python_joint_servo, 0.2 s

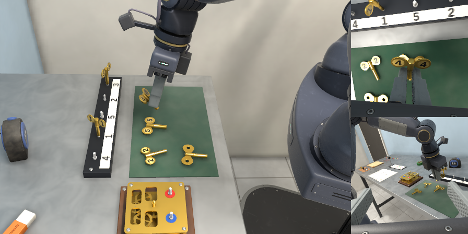R joints 12 -14 -4 145 72 73 55, 272 -74 240, 29 96 -7, 94 -29 -16, 110. L joints 8 24 22 105 -49 60 -130, 469 228 76, 16 19 -97, 20 -97 -16, 7. Torso joints 455. Base. Camera 265 748 510, 22 -72 -65, -94 -33 5
right.servo_j([0.213, -0.246, -0.078, 2.528, 1.259, 1.278, 0.966])
right.gripper.move(0.110)
left.servo_j([0.144, 0.414, 0.389, 1.834, -0.857, 1.051, -2.273])
left.gripper.move(0.007)
torso.move(0.455)
base.move(0.000, 0.000, 0.000)

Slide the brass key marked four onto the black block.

left.servo_j([0.140, 0.357, 0.340, 1.920, -0.999, 0.923, -2.122])
left.gripper.move(0.000)
